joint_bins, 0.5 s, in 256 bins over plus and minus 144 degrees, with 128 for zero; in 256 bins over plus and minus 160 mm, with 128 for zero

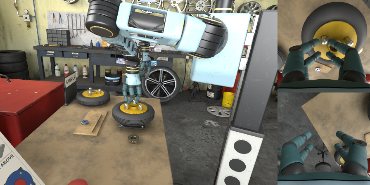R joints 103 47 -109 110 -85 78 153, 445 -166 171, 0 0 -100, 3 100 0, 58, tips 18 -37 131, 19 37 131, -19 37 131, -19 -37 131. L joints 103 32 -119 118 -90 65 -130, 375 87 105, 0 0 -100, -83 55 0, 20, tips 18 18 130, 19 -18 131, -19 -14 129, -19 14 129. Torso joints 723. Base. Camera -8 779 426, 42 -84 -34, -89 -46 5

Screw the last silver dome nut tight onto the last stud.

128 128 128 128 128 128 128 133 128 128 128 128 128 128 128 128 128 128 128 128 128 128 128 131 126 128 184 51 128 129 129 128 127 128 128 126 128 128 129 129 128 128 128 128
